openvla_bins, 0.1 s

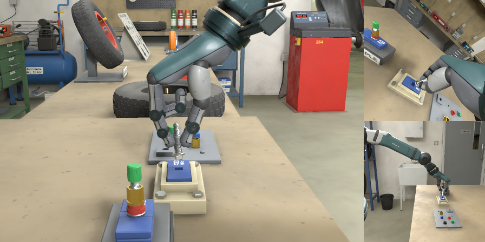R -5 21 543, 0 98 20, -100 0 4, 0, tips 15 38 124, 16 57 125, 7 44 63. Camera 240, -1 -96 -26

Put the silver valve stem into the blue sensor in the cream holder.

128 128 128 128 128 128 0 128 128 128 128 128 128 128 128 128
